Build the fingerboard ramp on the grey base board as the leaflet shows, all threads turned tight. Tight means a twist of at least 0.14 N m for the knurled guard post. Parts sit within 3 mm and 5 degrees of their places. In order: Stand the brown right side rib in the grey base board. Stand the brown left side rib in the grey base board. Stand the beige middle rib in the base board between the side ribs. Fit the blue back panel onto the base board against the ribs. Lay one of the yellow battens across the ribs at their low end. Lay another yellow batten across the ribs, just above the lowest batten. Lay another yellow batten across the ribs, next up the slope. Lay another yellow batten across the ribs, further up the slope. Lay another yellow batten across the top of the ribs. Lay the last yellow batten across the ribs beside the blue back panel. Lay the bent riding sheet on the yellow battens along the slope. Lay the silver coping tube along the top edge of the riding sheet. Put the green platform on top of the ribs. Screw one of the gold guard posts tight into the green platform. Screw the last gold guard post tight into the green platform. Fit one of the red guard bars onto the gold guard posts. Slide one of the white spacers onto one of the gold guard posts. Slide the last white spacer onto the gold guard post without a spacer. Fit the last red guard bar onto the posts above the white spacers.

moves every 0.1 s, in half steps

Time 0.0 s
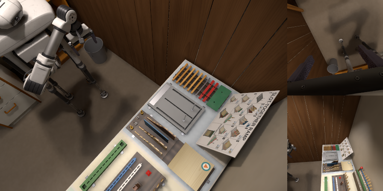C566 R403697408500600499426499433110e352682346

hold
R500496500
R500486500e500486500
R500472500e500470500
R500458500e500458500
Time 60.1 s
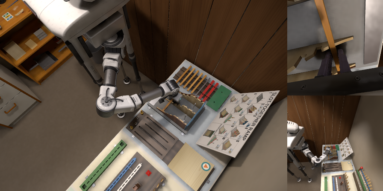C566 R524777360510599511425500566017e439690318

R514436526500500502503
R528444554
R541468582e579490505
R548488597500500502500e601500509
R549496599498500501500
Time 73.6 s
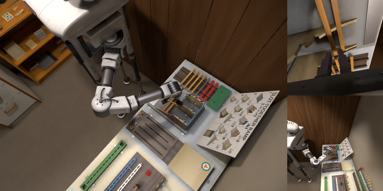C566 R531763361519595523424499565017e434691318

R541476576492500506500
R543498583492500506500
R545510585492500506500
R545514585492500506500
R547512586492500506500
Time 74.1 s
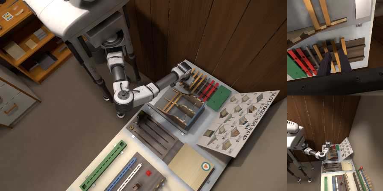C566 R543764383513598515424500566020e461684321

R547512586492500506500
R545512585492500506500
R543514583492500506500
R537520573495500505500
R529524557495500505500
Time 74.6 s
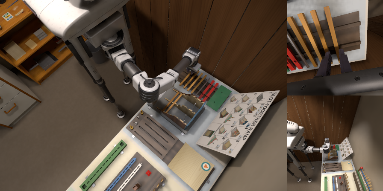C566 R554768404507599509424500566020e489684333

R515516531
R505506512
hold
hold
R499524496
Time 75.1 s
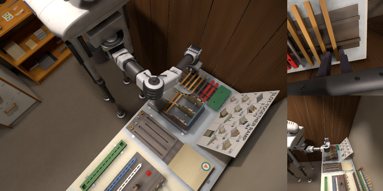C566 R555770407507599508425500566020e494685336

R497546495
R499552498
R502542500
R501524502
hold
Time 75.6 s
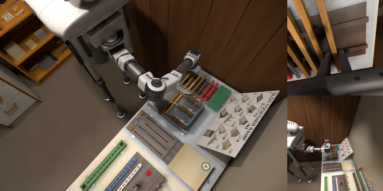C566 R555780407507599508424500566020e496691336

R500500500
R500500500500500500488
hold
hold
hold
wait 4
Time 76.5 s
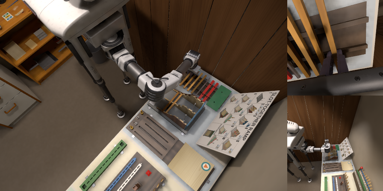C566 R555780407507599508424500566011e496691336

R498466493
R494432484
R485422461
R476432440502500499500
R469454420
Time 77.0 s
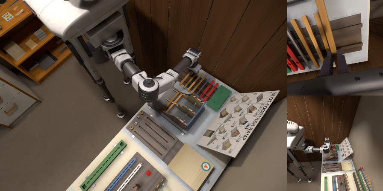C566 R552766399507599508425500566011e486683332

R465472409
R464484406502500499500
R462486406
R462486406502500499500
R462486404
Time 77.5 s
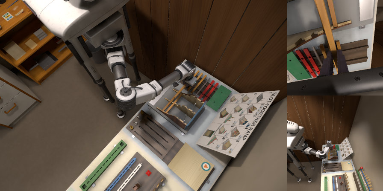C566 R543760375509599511425500566011e462681322

R462488404500500498500
R463490408500500498500
R470498422
R477508443502500500500
R487510468
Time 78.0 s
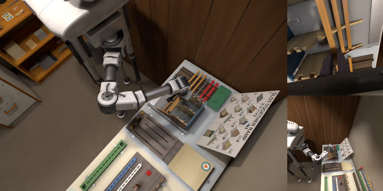C566 R534759353510599512424500566011e443682320

hold
hold
hold
R501504502
R501508502
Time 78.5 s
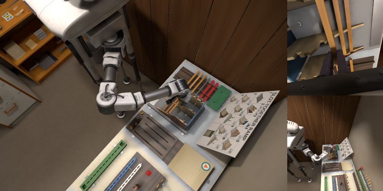C566 R534760352510599512424500566011e442683319

R500512502500500498500
R500512500
R499512498498500500500
R497510495498500501500
R497508497495500503500
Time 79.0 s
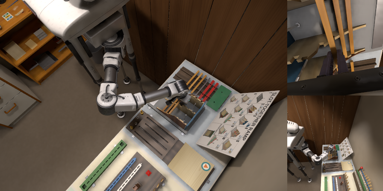C566 R533763351510599511424500566011e442684319

R500510498495500505500
R502516500495500505500
R502520500497500503500
R502520500
R502520500
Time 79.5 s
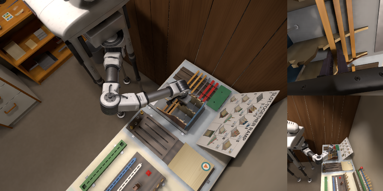C566 R533767351507599508424500565011e446684319

R500518500500500498500
R500514500502500499500
R500508500
hold
hold
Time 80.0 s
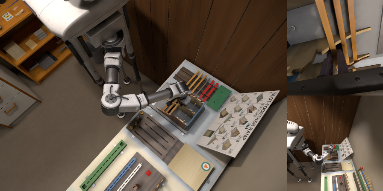C566 R533770351507599509424500565011e446686319

hold
R500500500500500498510
R500500500500500498505
hold
hold
hold
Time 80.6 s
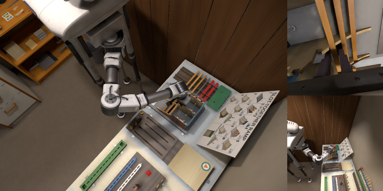C566 R533770351508599509424500566016e446686319

hold
R501482502
R502450507
R511430521
R524430543
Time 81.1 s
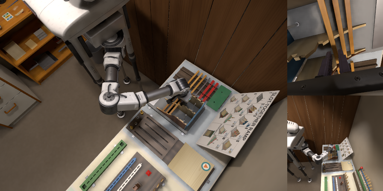C566 R534761353509599509425501566016e446682320

R538452563500500502504
R545484577
R548510586
R548524586
R548528586500502500500
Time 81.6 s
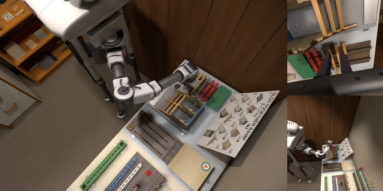C566 R546757373508599508425500566020e465679324

R549528584
R549528584
R548528586500500500500
R544532579
R537536565
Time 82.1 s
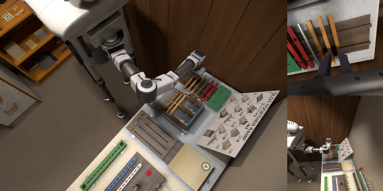C566 R558765396507599508425500566020e488683333

R524532543500500500500
hold
hold
R500498498
hold
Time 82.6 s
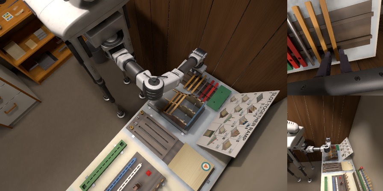C566 R561769401507599508425500566020e494686336

R500514500
R499536498498500500500
R499548498
R500548500
R501534502
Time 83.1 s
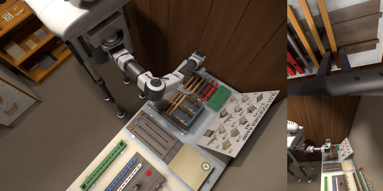C566 R561778401507599507425501566020e496690336

R502516500
hold
hold
R498500500500500502488
hold
R500500500
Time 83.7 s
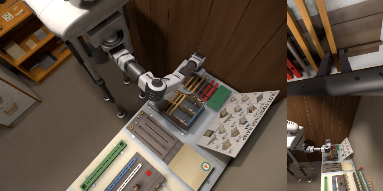C566 R561780401507600507425500566020e497691337

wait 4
R500500500500500500497
R500500500500500500497
R500500500500500500497
R500500500500500500504
hold
hold
hold
R499462496
R495424488
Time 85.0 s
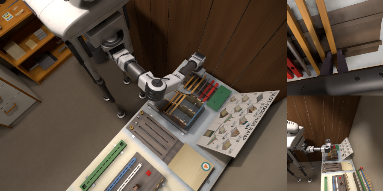C566 R561777401507600507425500566011e496689337

R485404467500500498500
R476410449
R467428426502500499500
R460448412
R456464402502498500500
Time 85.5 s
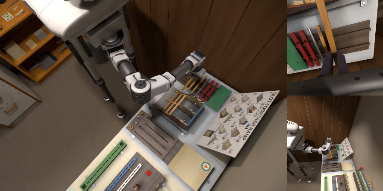C566 R555756386508599508425501566011e478678328

R457472401502498500500
R455476400502500499500
R455476400
R455476400502500499500
R458482403
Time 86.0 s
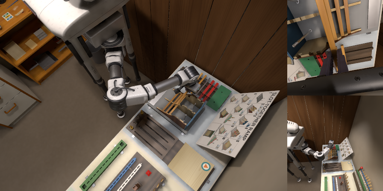C566 R543749359509599510425500566011e453678321

R469504428
R481522454
R491522479
hold
hold
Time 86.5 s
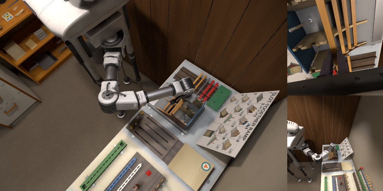C566 R538752348509599511425500566011e445680320

hold
R502506500500498498500
R502512499502498499500
R500514498
R499512498
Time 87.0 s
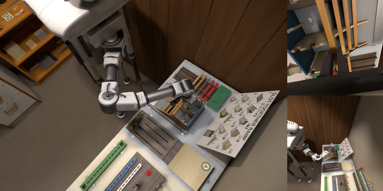C566 R538754348510599512424500565011e445682320

R499510498
R499508498498500501500
R499510498495500503500
R500512498495500503500
R502522500497500503500
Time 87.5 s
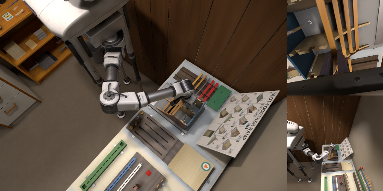C566 R538756347508599509424500565011e446682320

R502530500497500503500
R502532499
R502522499500500498500
R502516500
R500516500
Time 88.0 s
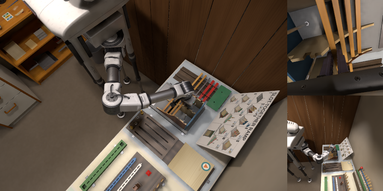C566 R538763347507599508424500565011e448684319

hold
hold
hold
R500502500502500499510
R500502500502500499506
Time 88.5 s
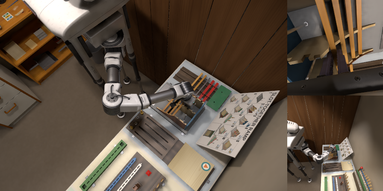C566 R538764347507599509424500566012e448685319

hold
R500502500500500500500
R501480502
R505446505
R514426520
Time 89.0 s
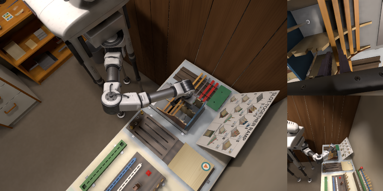C566 R539757348508599509425500566017e448683320

R524424543
R539444566500500500503
R548474580
R552500587
R554514590
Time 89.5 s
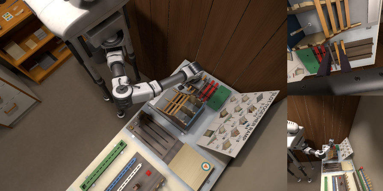C566 R550748368508599508425500566020e462676323

R554518590500500500500
R554520590
R552524587
R551534583500500500500
R542544570
